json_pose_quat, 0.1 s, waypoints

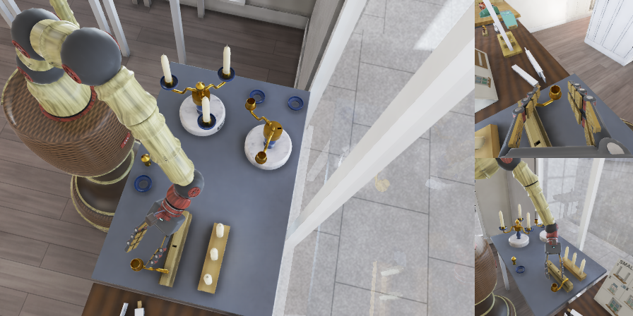R 487 -347 128, -25 -74 -63, -95 32 -1, 64. Camera 762 -411 1247, -11 38 -92, 92 39 5
{"arm": {"position": [0.487, -0.347, 0.128], "rotation": [0.349, 0.524, -0.734, 0.253], "gripper": 0.064}}

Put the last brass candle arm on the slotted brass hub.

{}
